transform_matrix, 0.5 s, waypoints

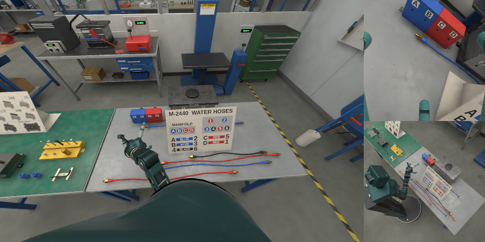R 404 329 173, 78 35 -52, 43 -90 4, 148, tips 0 -84 153, 73 42 153, -73 42 153. Base. Camera 108 17 766, 61 14 -78, 22 -98 0
matrix: 0.453 0.426 0.783 0.404 0.250 -0.904 0.347 0.329 0.856 0.039 -0.516 0.173; gripper: 0.148; thumb: 0.000 -0.084 0.153; index: 0.073 0.042 0.153; middle: -0.073 0.042 0.153
base: 0.000 0.000 0.000

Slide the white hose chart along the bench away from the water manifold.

matrix: 0.451 0.426 0.784 0.402 0.251 -0.904 0.347 0.329 0.857 0.040 -0.514 0.174
base: 0.062 0.000 -0.002
